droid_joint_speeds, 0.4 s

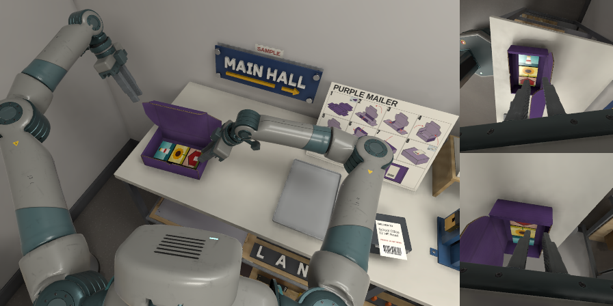R joints 92 28 -87 109 88 -57 5, 591 61 119, 15 56 -81, -97 23 -1, 26. L joints 111 35 -100 52 123 -99 -68, 726 305 263, -7 -34 -94, 100 1 -8, 26. Torso joints 647. Base. Camera -9 -68 924, 61 4 -79, 7 -100 1

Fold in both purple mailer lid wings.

[0.27, 0.01, -0.01, -0.44, 0.37, -0.59, -0.48, 0.80, -0.29, -0.19, 0.03, -0.64, -0.11, 0.04, -0.99, 0.80, 0.000, 0.000, 0.000, 0.000]
